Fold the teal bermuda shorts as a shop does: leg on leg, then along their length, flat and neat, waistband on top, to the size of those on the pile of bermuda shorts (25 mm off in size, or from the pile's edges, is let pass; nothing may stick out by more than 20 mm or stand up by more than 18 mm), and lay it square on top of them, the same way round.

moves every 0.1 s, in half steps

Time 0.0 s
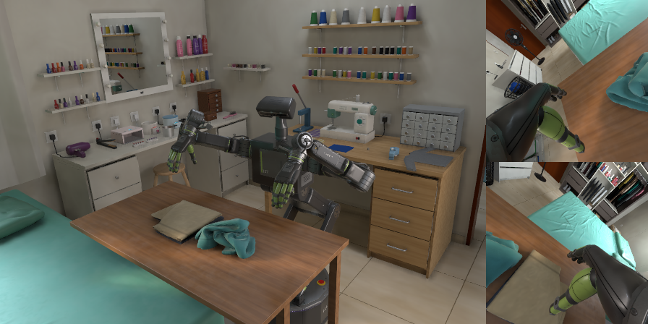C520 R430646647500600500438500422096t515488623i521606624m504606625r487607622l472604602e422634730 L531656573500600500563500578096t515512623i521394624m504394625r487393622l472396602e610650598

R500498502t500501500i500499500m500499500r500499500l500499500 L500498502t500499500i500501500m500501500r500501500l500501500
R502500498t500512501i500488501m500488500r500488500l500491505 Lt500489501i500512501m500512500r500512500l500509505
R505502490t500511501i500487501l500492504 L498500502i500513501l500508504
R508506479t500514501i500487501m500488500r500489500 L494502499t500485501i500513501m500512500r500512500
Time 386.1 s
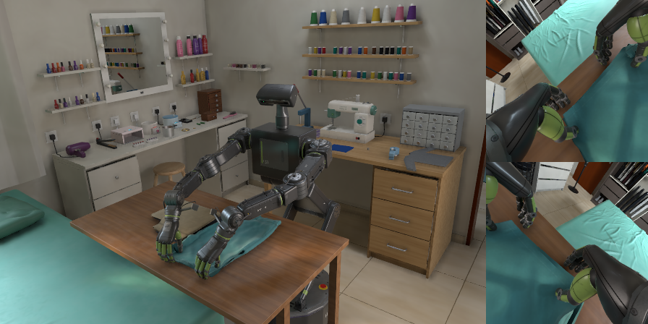C520 R426712574514599502463507407048t515515625i521578626m504579626r488579622l473581609e454655666 L459712549498599514582493557048t515485625i521422626m504422625r487421622l473419610e545652594

R502508504 L502506502
L502502504
hold
Rm500502501
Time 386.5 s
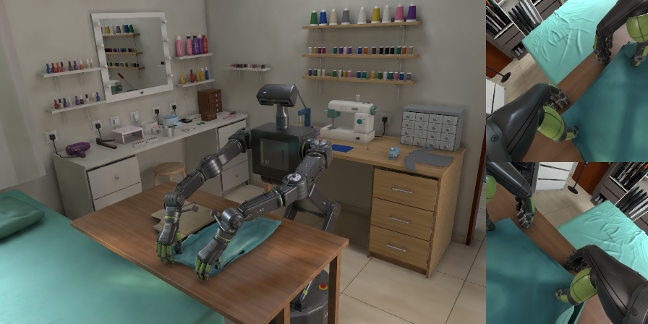C520 R425713573514599501463506407048t515515625i521578626m504577625r488579622l473581609e457655665 L459714549498599513582494557048t515485625i521422626m504422625r487421622l473419610e545653594

Lm500499500
Rm500503501 Lt500500499
hold
hold
Rm500504501
hold
Lm500499501
Rm500505502
hold
hold
R503504506
Rm500506502
hold
Lm500498501
hold
Rm500507502
hold
hold
hold
Rm500508502
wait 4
Rm500509502
Lm500498500
Rm500509501
hold
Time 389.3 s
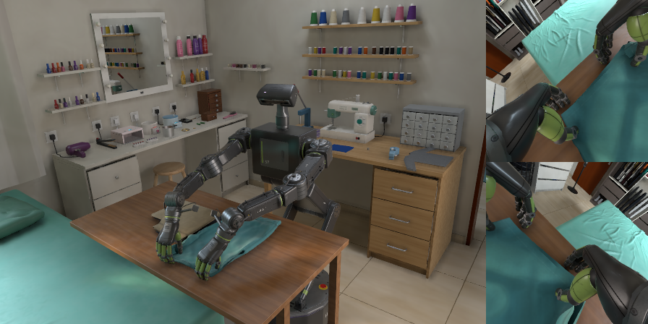C520 R425713573513599501463506407049t515515625i521578626m504579625r488579622l473581609e457655665 L459714549498599513582494557049t515485624i521422626m504421625r487421622l473419610e545653594

hold
Lm500498501
hold
Rm500507502
hold
Rm500506502
hold
hold
hold
Rm499505502
hold
hold
Rm500505502
hold
hold
Lm500498501
hold
Rm500504501
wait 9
Rm500503501
hold
Rt500505500i500495500m500496501r500495500l500496500 Lt500495501i500505500m500504501r500505500l500503500
R505504511m500495500 L504500504t500495500m500505500
Rt500505500i500495500m500495500r500495500l500496500 L505500507502500498500i500505500m500505500r500505500l500503500
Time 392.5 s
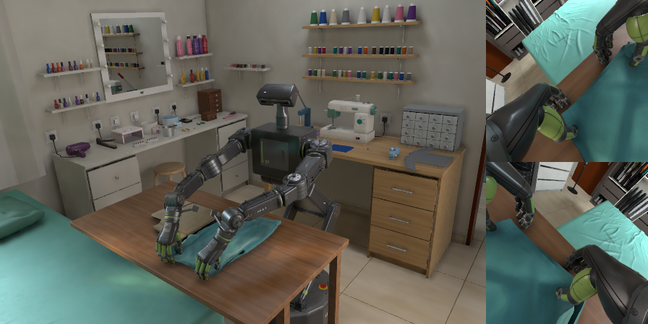C520 R425713573513599501463506407043t515518625i521575626m504578626r488575622l473578609e455655666 L459713549498599513582494557043t515482625i521425626m504423626r487424622l473421610e545653594

R505504515t500505500i500494500m500494500r500494500l500496500 L507502507t500495500i500506500m500506500r500505500l500503500
R505504515504500498500m500495500r500494500l500496500 L507500507i500506500m500505500r500505500l500503500
Rt500505500i500494500m500495500r500494500l500496500 L510500505i500506500m500505500r500505500l500503500
R505502511t500505500i500494500m500495500r500494500l500496500 L507500507t500496500i500506500m500505500r500505500l500503500
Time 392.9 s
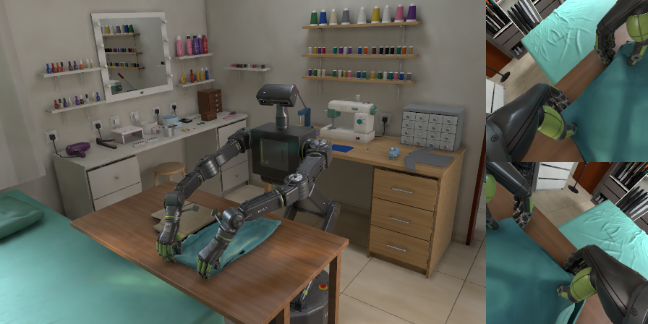C520 R426713574513599502463507407033t515522625i521569626m504572625r488569622l472574609e453656667 L460714550499599514582493557032t515478625i521432626m504430625r487430622l473424610e547653593

R505502513t500505500i500494500r500494500l500495500 L507498507t500495500i500506500m500505500r500505500l500503500
R505502513t500505500i500494500m500496501r500494500l500495500 L505498507500500498500i500506500m500505500r500505500l500504500
Rt500506500i500494500m500496501r500494500l500495500 L508498505t500495500i500507500m500505500r500505500l500504500
R505502511t500506499i500493499m500495500r500494499l500495500 L505498507t500495500i500507499m500505500r500505500l500504500
